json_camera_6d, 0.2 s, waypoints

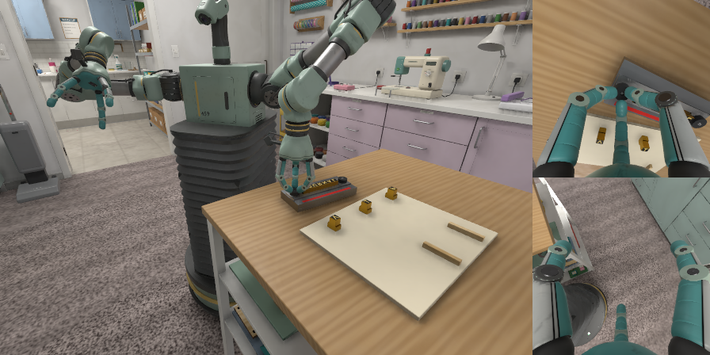R -502 -189 731, 9 95 -29, -92 19 34, 142, tips 0 -82 147, 71 41 147, -71 41 147. L 79 25 709, 1 90 43, 12 -42 90, 14, tips 0 15 145, 13 -8 146, -13 -7 146. Base. Camera 1166, -1 -90 -43
{"right": {"position": [-0.502, -0.189, 0.731], "rotation": [-0.380, -0.240, -0.894, -0.921, 0.191, 0.340], "gripper": 0.142, "thumb": [0.000, -0.082, 0.147], "index": [0.071, 0.041, 0.147], "middle": [-0.071, 0.041, 0.147]}, "left": {"position": [0.079, 0.025, 0.709], "rotation": [-0.993, -0.041, 0.114, 0.121, -0.424, 0.897], "gripper": 0.014, "thumb": [0.000, 0.015, 0.145], "index": [0.013, -0.008, 0.146], "middle": [-0.013, -0.007, 0.146]}, "base": [0.000, 0.000, 0.000]}

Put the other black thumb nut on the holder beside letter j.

{"right": {"position": [-0.502, -0.189, 0.731], "rotation": [-0.379, -0.239, -0.894, -0.921, 0.191, 0.340], "gripper": 0.142, "thumb": [0.000, -0.082, 0.147], "index": [0.071, 0.041, 0.147], "middle": [-0.071, 0.041, 0.147]}, "left": {"position": [0.079, 0.026, 0.711], "rotation": [-0.858, -0.212, 0.468, 0.514, -0.371, 0.773], "gripper": 0.000, "thumb": [0.000, 0.008, 0.142], "index": [0.001, -0.001, 0.139], "middle": [-0.001, -0.001, 0.139]}, "base": [0.000, 0.000, 0.000]}
